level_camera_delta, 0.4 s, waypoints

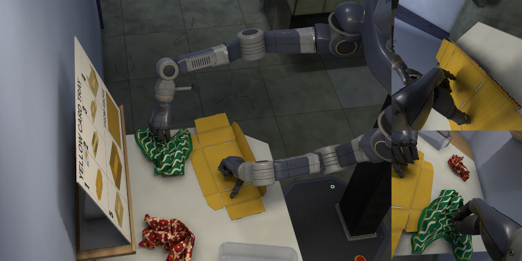R -83 1424 1099, 1 100 1, -19 2 -98, 0, tips 15 49 123, 24 51 126, 6 49 125, -10 42 59, -21 40 54. L 126 1470 947, -37 93 -6, 19 1 -98, 68, tips 15 11 122, 15 -100 125, 6 -44 75, -10 -40 67, -22 -39 60. Base. Camera 1484, 1 79 62, 100 -1 0

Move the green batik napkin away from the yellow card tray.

R484528484498512500500t501512494i497491496m500494497r500500501l500500500 L504524499496503495485t504496501i515509503m500500500r500500500l500500501 B500500500
